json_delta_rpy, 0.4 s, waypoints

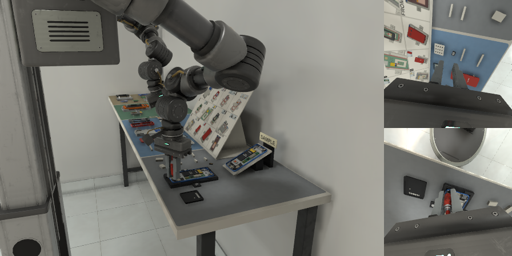R 276 11 40, 0 0 -100, -58 81 0, 15. L 338 348 133, 35 5 -94, -94 1 -35, 22. Base. Camera 105 -773 430, 27 92 -29, 96 -28 0

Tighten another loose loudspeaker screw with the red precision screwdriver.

{"right": {"position": {"x": 0.1, "y": 0.2, "z": 1.9}, "rotation": {"roll": 0.0, "pitch": 0.0, "yaw": 12.5}, "grip": 0.00}, "left": {"position": {"x": 0.2, "y": 0.2, "z": -0.2}}}
